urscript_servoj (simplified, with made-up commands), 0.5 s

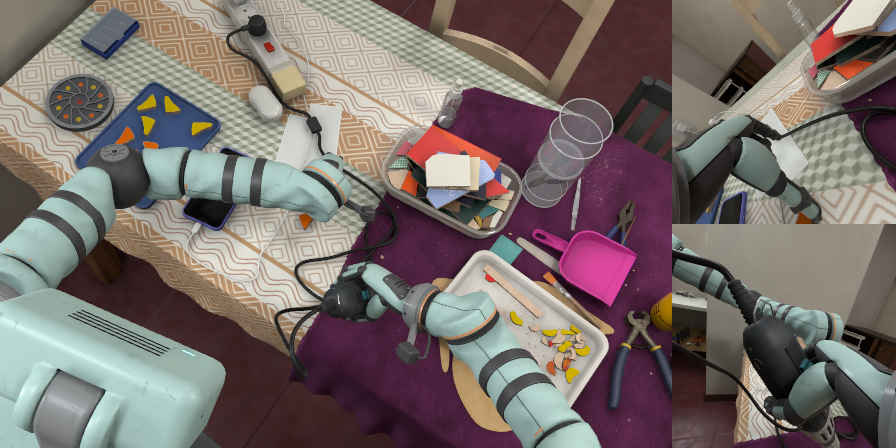R joints 108 63 -107 106 -9 37 112, 452 -30 164, -44 45 -78, 43 87 25, 19, tips 13 19 102, 17 53 106, 2 49 104. L joints 74 35 -59 83 68 -112 125, 636 133 41, 0 2 -100, -85 -52 -1, 61, tips 13 11 103, 13 -89 104, 5 -37 62. Torso joints 171. Base. Camera 126 -202 1155, 38 23 -90, 63 -77 7
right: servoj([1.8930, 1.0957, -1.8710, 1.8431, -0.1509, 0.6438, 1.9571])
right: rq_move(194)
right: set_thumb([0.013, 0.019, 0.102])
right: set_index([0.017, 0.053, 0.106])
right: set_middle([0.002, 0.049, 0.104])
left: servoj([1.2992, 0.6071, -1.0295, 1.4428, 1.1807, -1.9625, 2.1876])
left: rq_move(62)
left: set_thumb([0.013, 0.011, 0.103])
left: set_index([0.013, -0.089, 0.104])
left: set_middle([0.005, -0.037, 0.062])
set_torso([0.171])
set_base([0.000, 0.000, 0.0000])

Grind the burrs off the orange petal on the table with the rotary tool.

right: servoj([1.8979, 1.0972, -1.8733, 1.8444, -0.1526, 0.6436, 1.9598])
right: rq_move(240)
right: set_thumb([0.014, 0.028, 0.101])
right: set_index([0.017, 0.046, 0.104])
right: set_middle([0.003, 0.048, 0.104])
left: servoj([1.2610, 0.8511, -0.9508, 1.6474, 1.2043, -1.6418, 1.6084])
left: rq_move(63)
left: set_thumb([0.012, 0.011, 0.103])
left: set_index([0.014, -0.089, 0.104])
